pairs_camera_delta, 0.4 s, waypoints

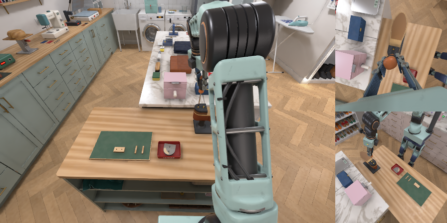R 173 -139 744, 24 59 77, 44 64 -63, 32. Base. Camera 765, 0 -72 -69

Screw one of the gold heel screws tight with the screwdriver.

position x=+4 y=+3 z=-2 rotation rx=-0.7 ry=-34.6 rz=-36.0 grip=-32 | base forward=+0 left=+0 turn_left=+0.0
